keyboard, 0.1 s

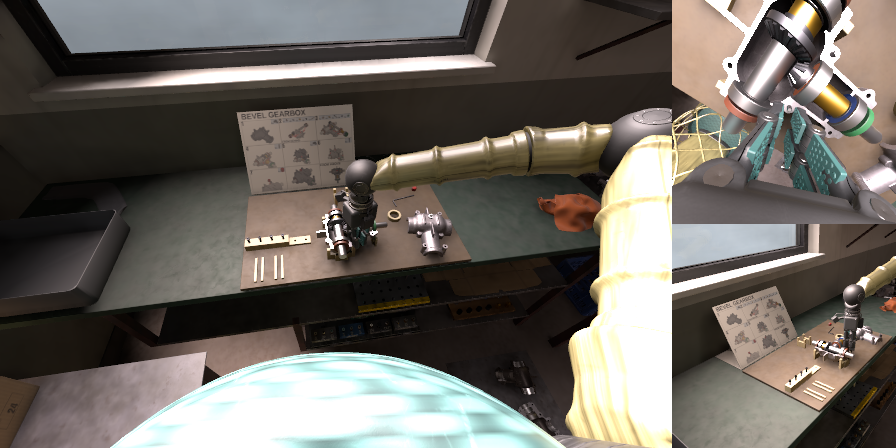R 63 647 510, 0 100 -1, 88 1 48, 13. Base. Head -2 49. Camera 736, 0 75 66, 100 0 0

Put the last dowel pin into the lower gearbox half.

> r7 x1
